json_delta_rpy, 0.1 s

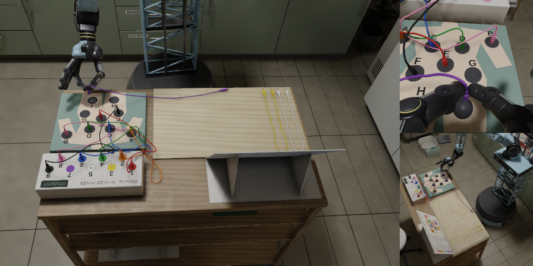R 619 -432 913, 72 -13 -68, -15 -99 3, 1, tips 0 -13 175, 30 94 176, 0 11 178, -30 97 176. Base. Camera 1691 -246 1970, -58 16 -80, 19 98 6

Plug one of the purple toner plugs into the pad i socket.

{"arm": {"position": {"x": -0.2, "y": -0.5, "z": -1.6}, "grip": 0.00}}
